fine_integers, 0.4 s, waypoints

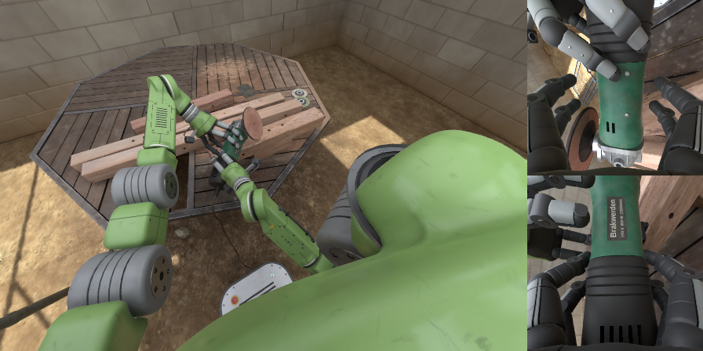R 509 -118 218, 95 0 -32, -29 -42 -86, 56, tips 18 -33 146, 18 39 147, -18 37 146, -18 -31 145. L 545 -151 243, -46 -47 -75, 58 49 -65, 96, tips 18 56 147, 18 -56 146, -18 -55 147, -18 56 147. Camera 96 -38 738, 47 -27 -84, -50 -87 0
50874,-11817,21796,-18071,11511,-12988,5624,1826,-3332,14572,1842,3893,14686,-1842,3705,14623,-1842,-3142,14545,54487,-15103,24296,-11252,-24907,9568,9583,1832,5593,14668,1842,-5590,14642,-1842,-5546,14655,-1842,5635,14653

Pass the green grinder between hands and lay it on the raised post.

50803,-12020,22273,-18110,11389,-13187,4124,1819,-1424,14021,1842,-34,13474,-1842,-7,13480,-1842,-111,13546,57646,-10785,29904,-12689,-26377,7236,9576,1832,5628,14672,1842,-5604,14627,-1842,-5518,14593,-1842,5621,14660
